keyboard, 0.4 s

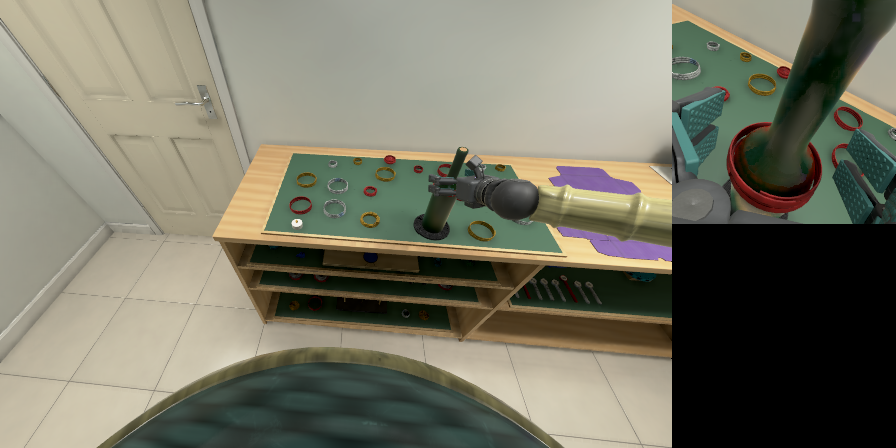R 330 478 604, -20 46 87, 97 0 22, 104. Base. Camera 689, 0 74 67, 100 0 0

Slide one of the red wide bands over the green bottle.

> a1 w4 x22
